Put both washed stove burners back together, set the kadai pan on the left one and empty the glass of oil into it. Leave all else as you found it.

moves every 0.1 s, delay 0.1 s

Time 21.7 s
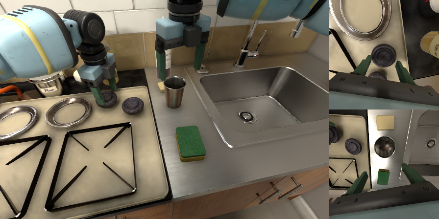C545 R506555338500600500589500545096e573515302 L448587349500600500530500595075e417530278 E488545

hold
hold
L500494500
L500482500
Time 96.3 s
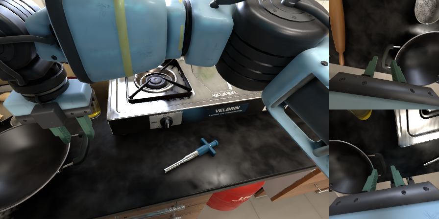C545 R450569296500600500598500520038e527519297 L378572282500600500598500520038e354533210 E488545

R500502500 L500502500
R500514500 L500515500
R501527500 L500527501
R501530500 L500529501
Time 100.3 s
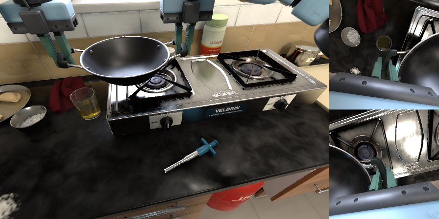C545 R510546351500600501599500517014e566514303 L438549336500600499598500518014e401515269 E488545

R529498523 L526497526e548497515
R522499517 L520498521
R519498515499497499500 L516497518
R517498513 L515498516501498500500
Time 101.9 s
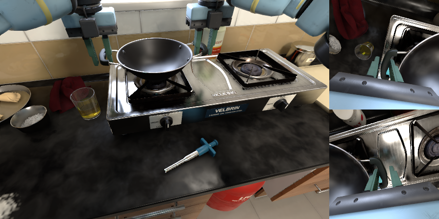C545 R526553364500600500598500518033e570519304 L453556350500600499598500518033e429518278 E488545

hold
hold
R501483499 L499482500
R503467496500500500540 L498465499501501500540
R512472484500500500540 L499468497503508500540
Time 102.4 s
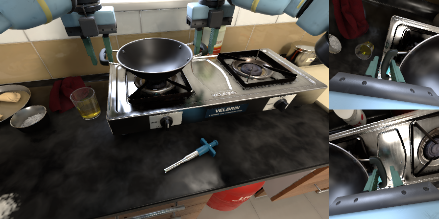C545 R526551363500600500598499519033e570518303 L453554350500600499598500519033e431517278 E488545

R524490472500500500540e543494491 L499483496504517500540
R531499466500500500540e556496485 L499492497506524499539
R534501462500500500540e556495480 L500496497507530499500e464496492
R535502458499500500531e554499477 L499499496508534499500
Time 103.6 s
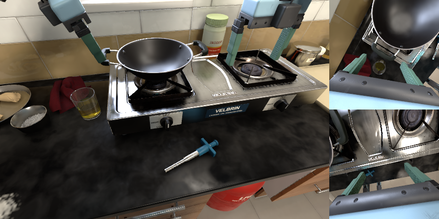C545 R549545335500600500598500520110e605515289 L452544345516595526546516412096e402516270 E488545

L499501496513533505500
L500500496514533506500
L501500495514532507500e483507491
L500500495515531508500e484505491
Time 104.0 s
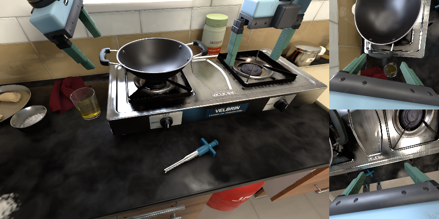C545 R549545335500600500598500520110e605515289 L452544343525591535496537407096e394520267 E488545

L499500496517530510500
L499500496518530511500
L500499496518529511500
L500500496518529511500
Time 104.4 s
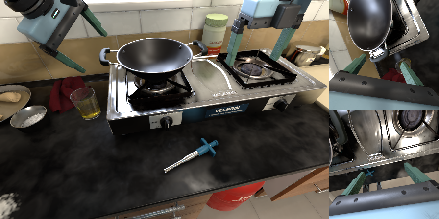C545 R549545335500600500598500520110e605515289 L452544341531584544450554432096e387523263 E488545

L501500495517529511500
L501499495518529512500e487508490
L500500496520527514500e487505489
L499500496521526515500
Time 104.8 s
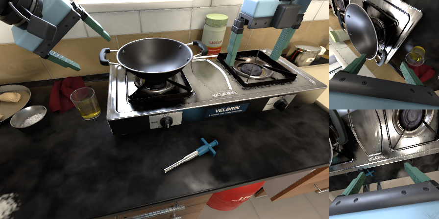C545 R549545335500600500598500520110e605515289 L453544339538577551420555477096e381528259 E488545

L500500495521525516500
L500500496521524516500
L500499496521524516500
L500499495522524516500
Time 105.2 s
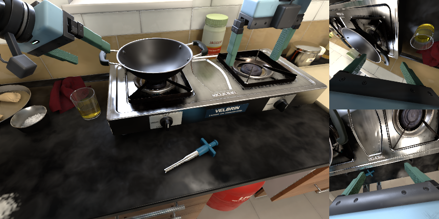C545 R549545335500600500598500520110e605515289 L452544337543568559410534525096e376531254 E488545

L500499495522524515500
L500499496517518512500e492505491
L500500498508508506500e497499496
hold
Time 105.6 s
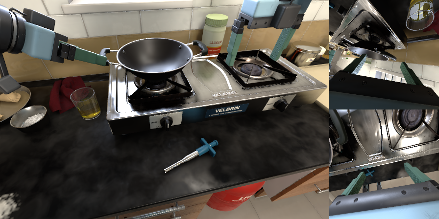C545 R549544335500600500598500520110e605515289 L452543335549559564420502560096e372534250 E488545

hold
hold
R500500500
hold
B500503500
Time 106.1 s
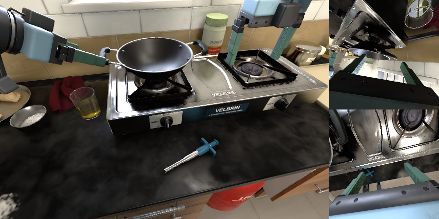C545 R549544335500600500598500520110e605515289 L452543335550559564421500561096e371534249 E488545

B500510500
B500518499
B500524499
B500529499
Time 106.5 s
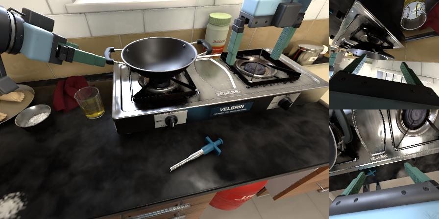C545 R549544335500600500598500520110e606515289 L452543335549559564421500561096e372534250 E488545

B500531499
B500532499
B499532499
B499529499
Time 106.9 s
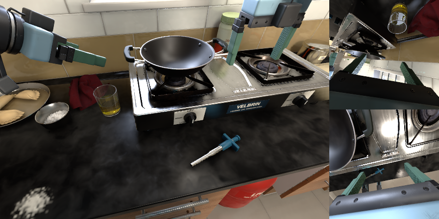C545 R549544335500600500598500520110e607515290 L452543335550559564421500561096e373534250 E488545

B500524499
B500518500
B500512500
hold
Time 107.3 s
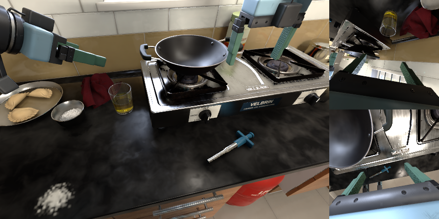C545 R549544335500600500598500520110e606514289 L452543335550559564421500561096e372534250 E488545

hold
hold
hold
hold
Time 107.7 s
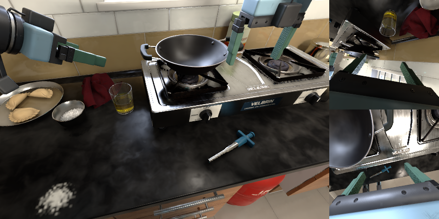C545 R549544335500600500598500520110e605514289 L452543335550559564421500561096e371534249 E488545

hold
hold
hold
R515501494 L500520500
R530502488 L501541500
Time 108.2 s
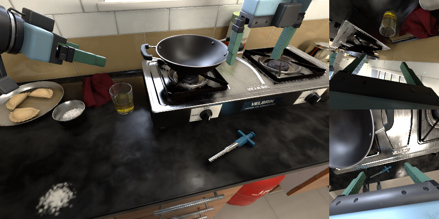C545 R549544335500600500598500520110e605514289 L452543335550559564421500561096e371534249 E488545

R536502486 L502548500
R536502486 L501547500
R535502486 L500548500
R533502487 L500545500e498516496
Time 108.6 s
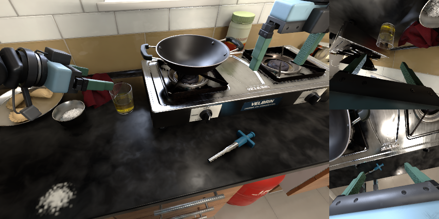C545 R564545329500600500598500520110e616519281 L453562335550559564421500561096e370543248 E488545

R520501492 L501527500e499508498
R507500497 Le501505500
L500501500
R499501500
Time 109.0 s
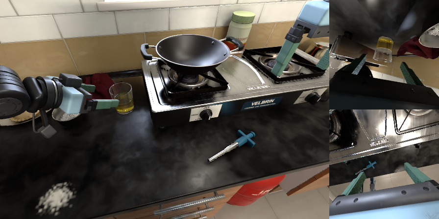C545 R573546326500600500598500520110e623521276 L453574335550558564421500561096e369549247 E488545

L501501501
L508508510
L515517519
L518521523
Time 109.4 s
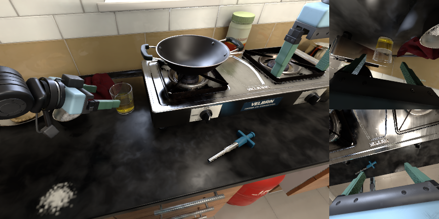C545 R573546326500600500598500520110e623521276 L455576337550559564421500561096e371550249 E488545

L517520522
L514517519
L513515517
L511512514
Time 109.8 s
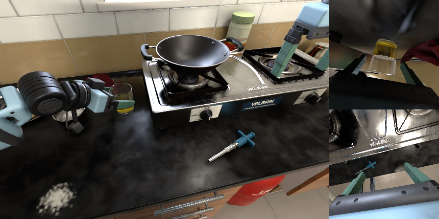C545 R573546326500600500598500520110e623521276 L462585346550559564421500561096e379555257 E488545

L508510511
L504506506
hold
hold
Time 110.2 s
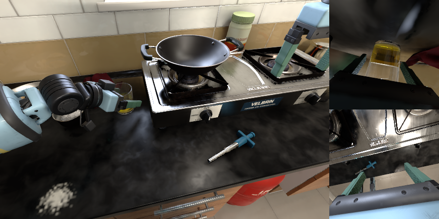C545 R573546326500600500598500520110e623521276 L466589351550559564421500561096e384557260 E488545

L500500500500500500466
hold
hold
hold
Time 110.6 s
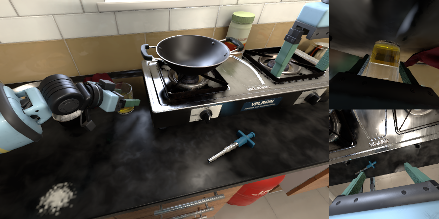C545 R573546326500600500598500520110e623521276 L466589351550559564421500561073e384557261 E488545

hold
hold
L499500500500500500492
hold
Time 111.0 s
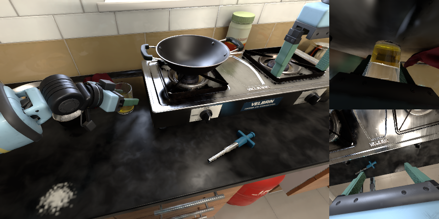C545 R573546326500600500598500520110e623521276 L466589351550559564421500561067e384557261 E488545

hold
L500500500
hold
hold
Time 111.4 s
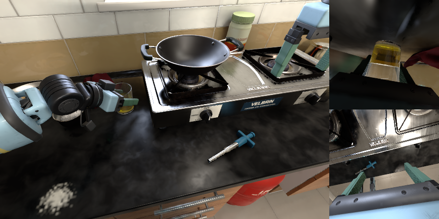C545 R573546326500600500598500520110e623521276 L466589351550559564421500561067e384557260 E488545

hold
L500490500
L500480500
L500467499
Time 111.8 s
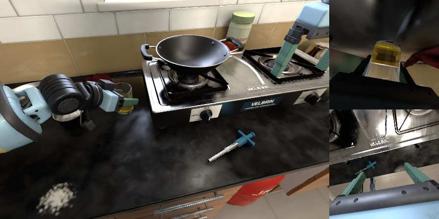C545 R573546326500600500598500520110e623521276 L466588351549559564421500561067e384556261 E488545

L500459499
L500455499
L501457499e500475503
L501455500e501474503
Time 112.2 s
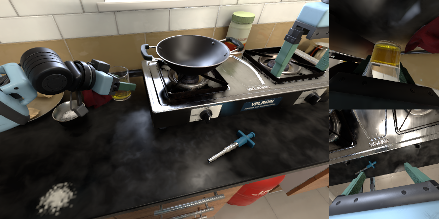C545 R573546326500600500598500520110e623521276 L466572351549559564421500561067e383548262 E488545

L500453500e503475503
L501452499
L504453499
L512458501499500499500
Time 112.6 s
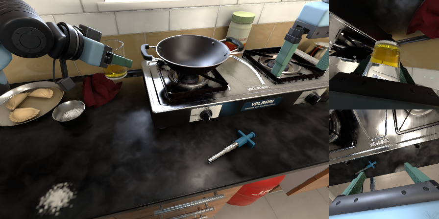C545 R573546326500600500598500520110e623521276 L466551351550559564421500561067e385537263 E488545

L523463503499501498500
L534474504498501497500
L542485505497501495500e529489517
L546493506497501494500e532493515
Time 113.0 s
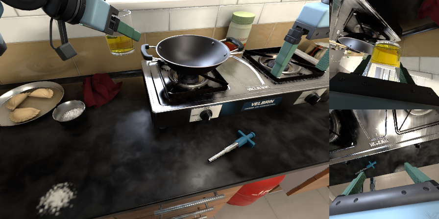C545 R573546326500600500598500520110e623521276 L475536352552559562422503562067e393529268 E488545

L547496506497501495500e533496515
L548498505497501495500e536497515
L548497505497502495500e537497513
L547498506497502495500e538498511
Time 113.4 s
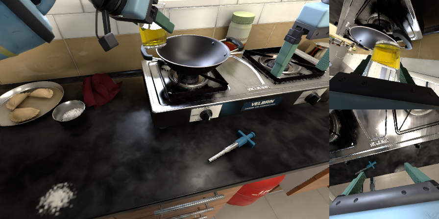C545 R573546326500600500598500520110e623521276 L496534354558558558423513563067e408527275 E488545

L546498506498501495500
L546499505498501495500
L547497505497501494500
L547497506497501494500
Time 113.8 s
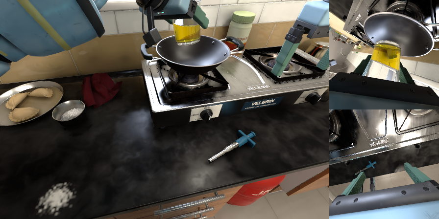C545 R573546325500600500598500520110e623521276 L517533357563555554426521564067e426526279 E488545

L544498505498501495500
L527499503
hold
L498498500500500500500
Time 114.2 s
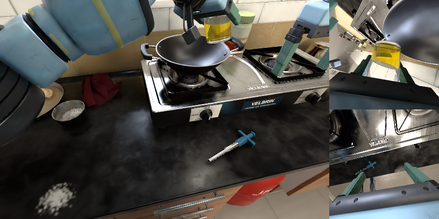C545 R573546325500600500598500520110e622521276 L535532358568553551429529564067e443526280 E488545

hold
hold
hold
hold
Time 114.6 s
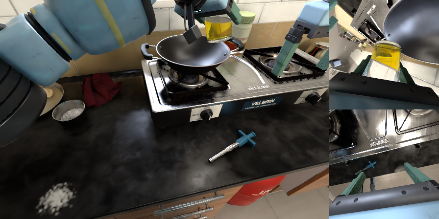C545 R573546325500600500598500520110e623521276 L535532359568553551429529564067e444526280 E488545

hold
L501497500495496494500
L503495501491492489500
L503495501490491488500e499500500
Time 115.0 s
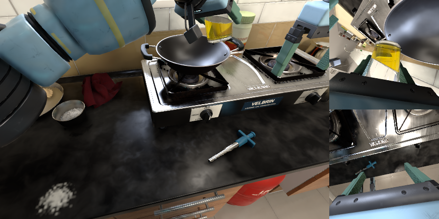C545 R573546325500600500598500520110e623521276 L535532359568552551428533561067e444526280 E488545

L503495501490491487500e497499500
L502495501489491487500
L502496501489492487500
L502496502489492487500
